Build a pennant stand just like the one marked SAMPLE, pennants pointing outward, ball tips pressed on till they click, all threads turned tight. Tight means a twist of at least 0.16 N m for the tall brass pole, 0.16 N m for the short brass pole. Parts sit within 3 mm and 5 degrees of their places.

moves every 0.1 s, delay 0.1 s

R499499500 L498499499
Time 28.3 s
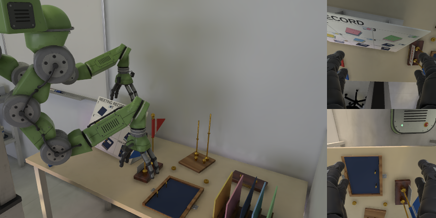C521 R478650477500600500414500550126t518426647i518574647m482574647r482426647e411610446 L449619591500600500586500450126t518574647i518426647m482426647r482574647e389571544

R504501501t500506500i500494500m500494500r500506500
R513505503501500499500t500512500i500489500m500489500r500511500
R528511506501499499500t500511500i500489500m500489500r500511500e523505509
R544517510502498498500t500509499i500489499m500489499r500510499e535505514
R554521513503498497500t500506500i500489500m500489500r500511500
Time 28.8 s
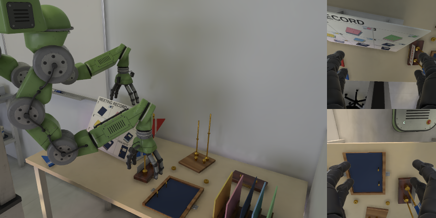C521 R486653479500600501413500549109t518438647i518562647m482562647r482438647e416612448 L449619591500600500586500450126t518574647i518426647m482426647r482574647e389571544

R557523515503498497500t500505500i500489500m500489500r500511500
R557522520503498496500t500505500i500488500m500488500r500512500
R554522525503498496500t500507500i500489500m500489500r500511500
R540513532504497495500t500508500i500489500m500489500r500511500
R522500539t500508500i500488500m500488500r500512500
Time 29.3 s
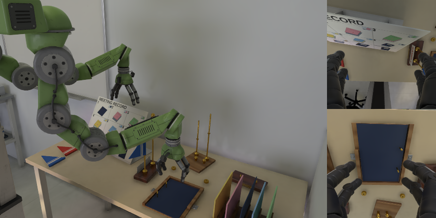C521 R515665490503600506411500546082t518448647i518545647m482545647r482454647e439613458 L449619591500600500586500450126t518574647i518426647m482426647r482574647e389571544

R501482538502499497500t500509500i500488500m500488500r500512500
R485465529500500498500t500509500i500488500m500488500r500512500
R486460510498502501500t500509500i500488500m500488500r500512500
R500465490495504504500t500510500i500488500m500488500r500512500
R512478479495505505500t500512500i500488500m500488500r500512500 L499499499
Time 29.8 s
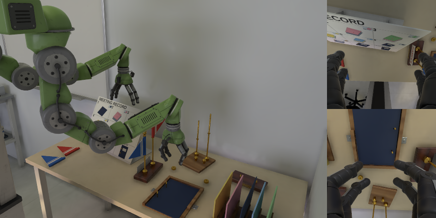C521 R514653503505600506411502546051t518461647i518528647m482528647r482472647e444609464 L448619592500600500586500450126t518574647i518426647m482426647r482574647e389571544

R517491478496504504500t500512500i500494500m500494500r500506500
R513499485497502503500t500512500i500495500m500495500r500505500
Rt500506499i500498499m500498499r500502499
Rt500507498i500487496m500487496r500513496
Rt500503500i500499500m500499500r500501500
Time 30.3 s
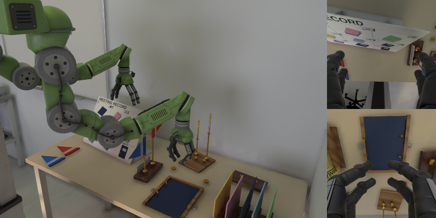C521 R521650496500600500414499550025t518477646i518518646m482518646r482481646e452604465 L449619591499600500586500450126t518574647i518426647m482426647r482574647e389571544

Rt500503501
Rt500499501i500503501m500503501r500497501
Rt500502501i500503501m500503501r500498501
R499499499t500502500r500499500
hold
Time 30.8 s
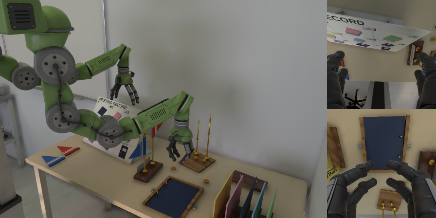C521 R520650496500600500414500550020t518481647i518517646m482517646r482483646e451604465 L449619591500600500586500450126t518574647i518426647m482426647r482574647e389571544

hold
hold
hold
B500495503
B501487508
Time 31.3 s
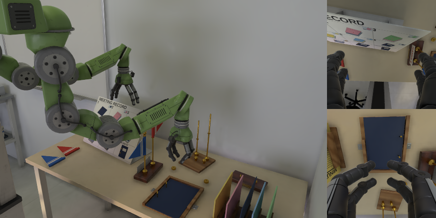C521 R520649496500600500414500550020t518482647i518518647m482518647r482482646e451604465 L449619592500600500586500450126t518574647i518426647m482426647r482574647e389571544

B502478513
B503471518
B504463523
B505456527
B506450530
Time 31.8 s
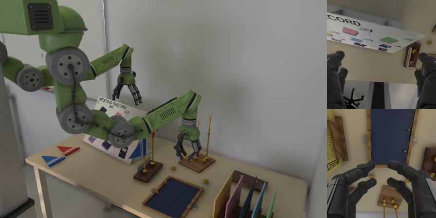C521 R530649500500600500411500545020t518482647i518518647m482518647r482482646e462604464 L453619591500600500589500455126t518574647i518426647m482426647r482574647e396571541

B507446533
B507443535
B507441537
B507440537
B507441536
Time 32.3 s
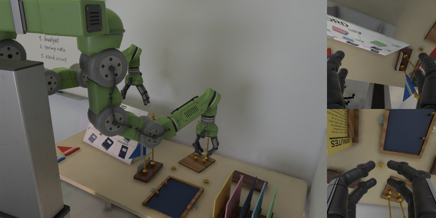C521 R551649509500600500406500534020t518482647i518518647m482518647r482482646e486604465 L463619590500600500594500466126t518574647i518426647m482426647r482574647e412571533

B507443535
B507446533
B506450531
B505456527
B504463523
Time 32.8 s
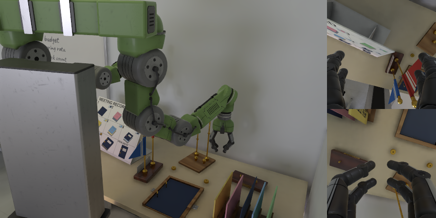C521 R570650521500600500402500522020t518482647i518518647m482518647r482482646e511604470 L473619590499600500598500478126t518574647i518426647m482426647r482574647e429571528

B503470518
B502478513
B501487508
hold
hold
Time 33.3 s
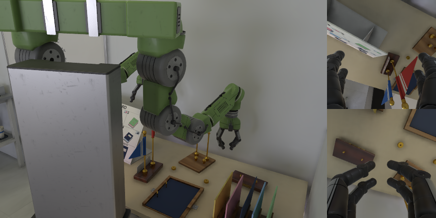C521 R577650526500600500401500517020t518482647i518518647m482518647r482482646e523604473 L478619591499600500599500483126t518574647i518426647m482426647r482574647e437571526

hold
hold
hold
hold
hold
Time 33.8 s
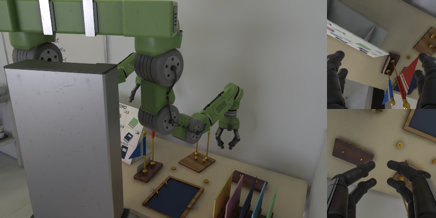C521 R577649526500600500401500517020t518482647i518518647m482518647r482482646e523604473 L477619591500600500599500483126t518574647i518426647m482426647r482574647e437571526

hold
hold
hold
R490499495500497496500
R480501490500494492500
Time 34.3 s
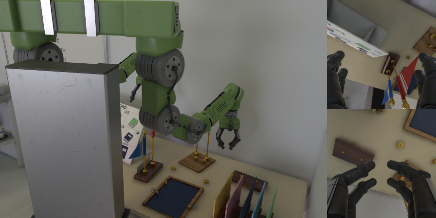C521 R577649526500600500401500517020t518482647i518518647m482518647r482482646e523604473 L477619591500600500599500483126t518574647i518426647m482426647r482574647e437571526

R464503485500489486500
R450503482499485480500
R440503481498480476500
R438504482496477474500
R443506485494475473500
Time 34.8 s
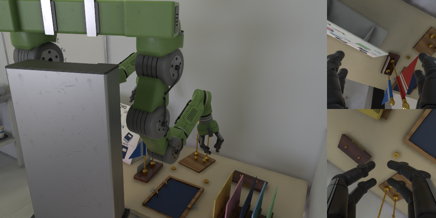C521 R556651518532595504406532492020t518482647i518518647m482518647r482482646e502614454 L477619591500600500599500483126t518574647i518426647m482426647r482574647e437571526

R451507489493473472500
R462508493492472473500
R471509497490472474500
R480509502489472475500
R486509507488471476500
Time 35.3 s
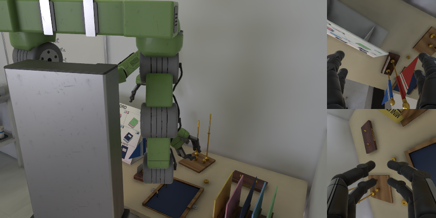C521 R536654513568571518446565448020t518482647i518518647m482518647r482482646e498616427 L477619591500600500599500483126t518574647i518426647m482426647r482574647e438571526

R491509511486471477500
R494508515486470478500
R495506520486470479500
R495506523486470479500
R494507528487469479500
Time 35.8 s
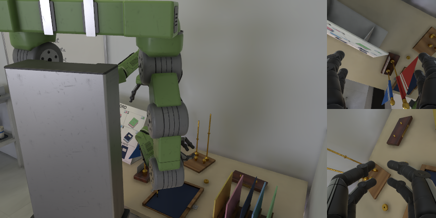C521 R533657522577548543508559420020t518482647i518518647m482518647r482482646e504616421 L477619591500600500599500483126t518574647i518426647m482426647r482574647e438571526

R493508532488469479500
R494510537491470477500
R497511542493471476500
R503515545496474476500
R508517546499479476500
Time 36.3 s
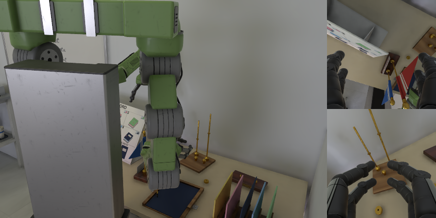C521 R530661542562528573567529432020t518482647i518518647m482518647r482482646e501618423 L477619591500600500599500483126t518574647i518426647m482426647r482574647e438571526

R515520545502484477500
R521522545503489478500
R521519538503494482500
R515513527503497488500
R509506514502499494500
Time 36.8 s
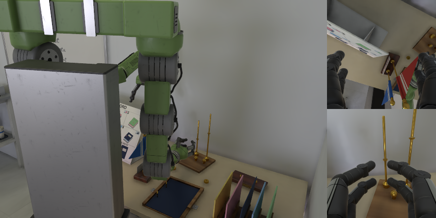C521 R537671565551503586586502449020t518482647i518518647m482518647r482482646e497624446 L477619591500600500599500483126t518574647i518426647m482426647r482574647e437571526

hold
hold
hold
hold
hold
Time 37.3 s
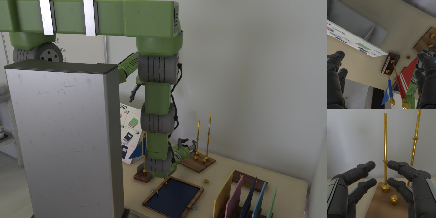C521 R539672567551500586586500449020t518482647i518518647m482518647r482482646e498624453 L477619591500600500599500483126t518574647i518426647m482426647r482574647e437571526

R500500501
R500499501
hold
hold
R504499503
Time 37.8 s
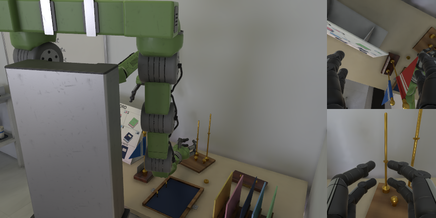C521 R539672567551500586586500449020t518482647i518518647m482518647r482482646e498624453 L477619591500600500599500483126t518574647i518426647m482426647r482574647e437571526

R511500508
R518500516
R522500521
R521499523
R516499520500499500500
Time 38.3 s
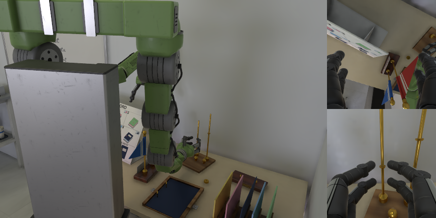C521 R547672575551500586586500449020t518482647i518518647m482518647r482482646e500623461 L477619591500600500599500483126t518574647i518426647m482426647r482574647e437571526

R509499514
R505498508500500500500
hold
R500498500
hold
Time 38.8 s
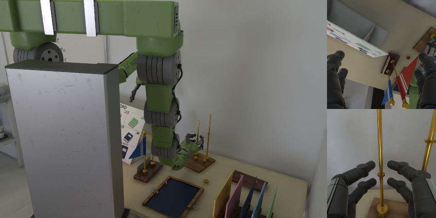C521 R551672581551499586586500449020t518482647i518518647m482518647r482482646e503621471 L477619591500600500599500483126t518574647i518426647m482426647r482574647e437571526

hold
hold
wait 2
R498498498
hold
hold
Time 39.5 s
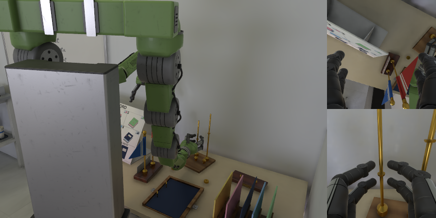C521 R550672581551500586586500449020t518482647i518518647m482518647r482482646e503621471 L477619591500600500599500483126t518574647i518426647m482426647r482574647e437571526

hold
hold
R500499501
R501499502
hold
hold
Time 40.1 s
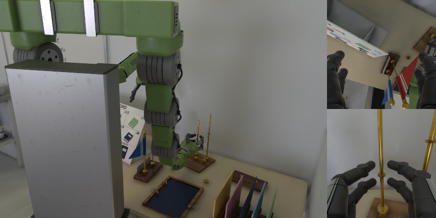C521 R551672581551499586586500449020t518482647i518518647m482518647r482482646e504620472 L477619591500600500599500483126t518574647i518426647m482426647r482574647e437571526

hold
hold
R499498498t500505500i500494500m500494500r500504500
R498499497
Rt500505500i500494500m500494500r500504500
Rt500505500i500494500m500494500r500505500
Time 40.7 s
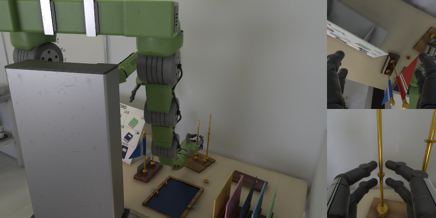C521 R551672581551500586586500449011t518486647i518514647m482514647r482485646e504621471 L477619591500600500599500483126t518574647i518426647m482426647r482574647e437571526

Rt500505500i500494500m500494500
Rt500505500i500494499m500494499r500505500
Rt500500499i500499499m500499499r500505500
Rt500502499i500497499m500497499r500501500
Rt500506497i500491496m500491496r500505497
Rt500510496i500486494m500486494r500510495
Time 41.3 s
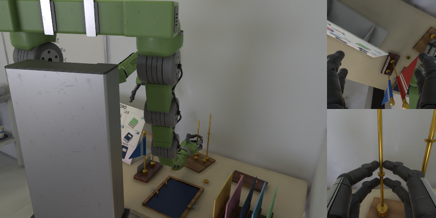C521 R550672581551500586586500449005t518489647i518510647m482510647r482489647e503621471 L477619591500600500599500483126t518574647i518426647m482426647r482574647e437571526

Rr500511495
Ri500488495m500488495
R499498499
R499496499
R499494499
R499490500
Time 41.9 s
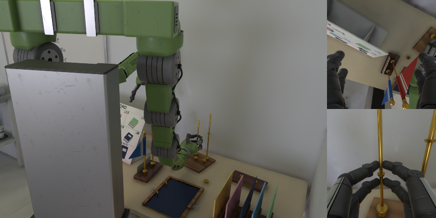C521 R551672581551500586586500449002t518490647i518509647m482508647r482490646e503621470 L477619591500600500599500483126t518574647i518426647m482426647r482574647e437571526

R499487499
R499483497500501500500
R500479493500502500500
R500477483501505500500
R502478470501509500500
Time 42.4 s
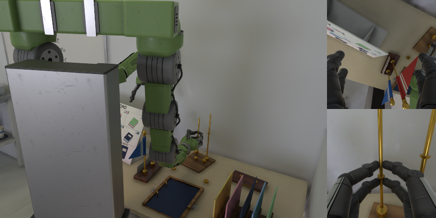C521 R551665580552500586586500448002t518490647i518509647m482508647r482490646e501622464 L477619591500600500599500483126t518574647i518426647m482426647r482574647e437571526

R506480457500515499500
R513482450500520499500
R524485452501524499500
R536487459501527499500
R547492469501529499500
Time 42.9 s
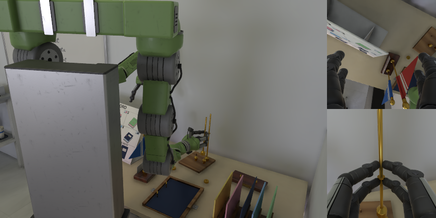C521 R558656559573500569569500427002t518491647i518509647m482508647r482490646e497623448 L477619591500600500599500483126t518574647i518426647m482426647r482574647e438571526

R554496476500528500500
R556500475500526500500
R555503470500523500500
R551506463500520500500
R547507457500517500500
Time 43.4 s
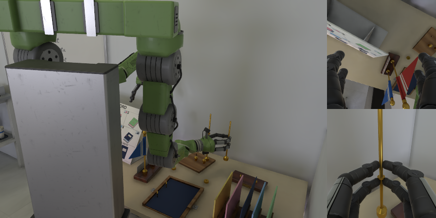C521 R586655544595500530530500405002t518491647i518509647m482508647r482490646e502622459 L477619591500600500599500483126t518574647i518426647m482426647r482574647e437571526

R543508451500515500500
R540507450501513499500
R535507453500511499500
R530506459500509500500
R521504469500507500500
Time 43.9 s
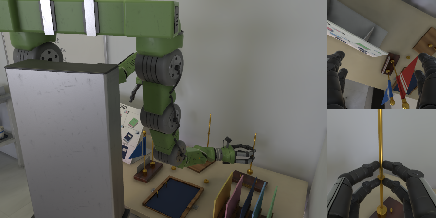C521 R609660521600500506506500400002t518491647i518509647m482508647r482490646e508621462 L477619591500600500599500483126t518574647i518426647m482426647r482574647e437571526

R513501480500505500500
R505500490
R501499495
hold
hold
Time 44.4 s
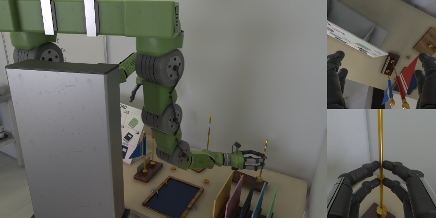C521 R616661512600500499499500400002t518491647i518509647m482508647r482490646e510621462 L477619591500600500599500483126t518574647i518426647m482426647r482574647e437571526

R499500504500500499500
R498503508
R498506512499500499500
R498508512499500499500
R498507509
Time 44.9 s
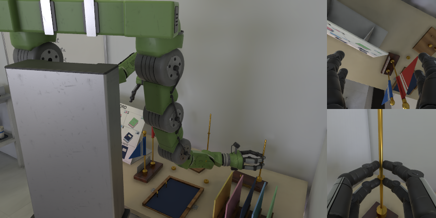C521 R615663515600499499499499400002t518491647i518509647m482508647r482490646e512620465 L477619591500600500599500483126t518574647i518426647m482426647r482574647e437571526

R498505503
hold
hold
hold
R499500499
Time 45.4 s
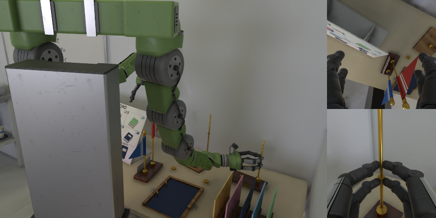C521 R615665517600498499499499400002t518491647i518509647m482508647r482490646e515619470 L477619591500600500599500483126t518574647i518426647m482426647r482574647e437571526

hold
R499502499
R500504499
R499505498
R499498499
